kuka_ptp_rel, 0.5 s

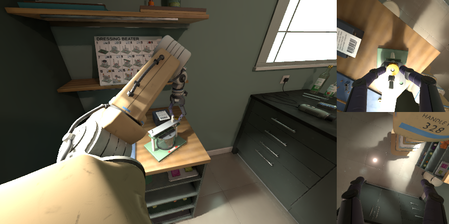R joints 170 19 -118 104 -84 71 68, 256 -202 425, 0 0 -100, 0 100 0, 126, tips 0 -74 146, 0 74 147. L joints 124 22 126 67 54 46 -73, 398 580 168, 0 -1 -100, 36 -93 0, 30, tips 0 23 145, 0 -23 146. Torso joints 534. Base. Head 61 31. Camera 63 80 567, 42 75 -52, 87 -49 0

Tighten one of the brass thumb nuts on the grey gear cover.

R: PTP_REL {A1 -0.01, A2 0.00, A3 -0.05, A4 -0.03, A5 -0.01, A6 -0.01, A7 -0.07}
L: PTP_REL {A1 2.59, A2 0.76, A3 4.38, A4 2.40, A5 -8.08, A6 2.01, A7 22.71}
L: GRIP(9.9)
L: SET_thumb({thumb_x 0.0, thumb_y -10.5, thumb_z -3.0})
L: SET_index({index_x 0.0, index_y 16.6, index_z -5.0})
